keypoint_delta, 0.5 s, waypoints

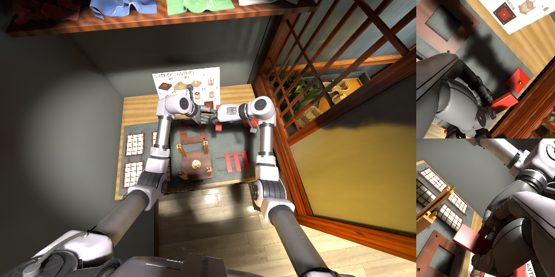R 50 622 330, -30 92 24, -95 -29 -7, 25, tips 15 25 124, 22 65 126, 5 65 125, -12 43 56, -28 40 51. L 39 612 372, 95 30 7, 31 -92 -23, 0, tips 15 -38 123, 21 -52 125, 5 -53 125, -11 -40 61, -27 -38 55. Base. Camera 949, 0 93 36, 100 0 0

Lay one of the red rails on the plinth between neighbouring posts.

R500498502504502496496498496t500498500i500501500m500501500r500499500l500500500 L499500500503492499501500501t504472487i499517492m500514492r500500497l500499498 B500500499
